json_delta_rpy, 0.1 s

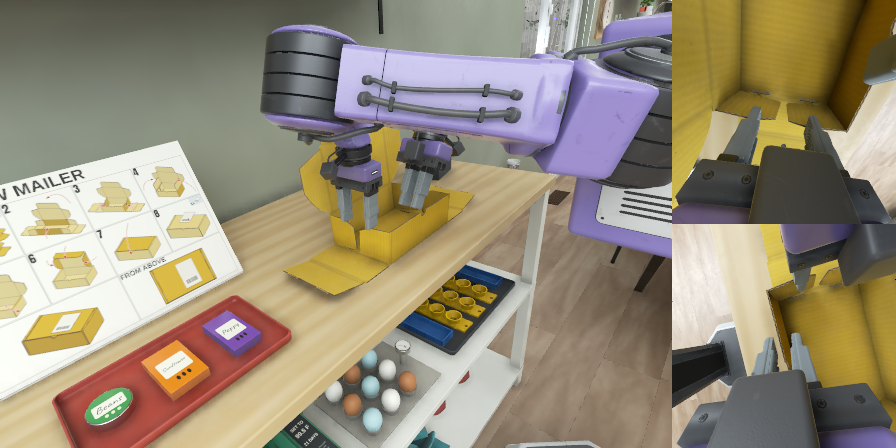R 437 72 109, 0 46 -89, 100 -3 -2, 20. L 506 159 86, 1 0 -100, -100 -5 -1, 55. Base. Camera -9 668 423, 68 -59 -43, -69 -72 -10

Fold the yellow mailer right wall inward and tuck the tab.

{"right": {"position": {"x": 5.5, "y": -23.6, "z": 1.1}, "rotation": {"roll": -1.9, "pitch": 1.5, "yaw": -5.3}, "grip": 0.18}}
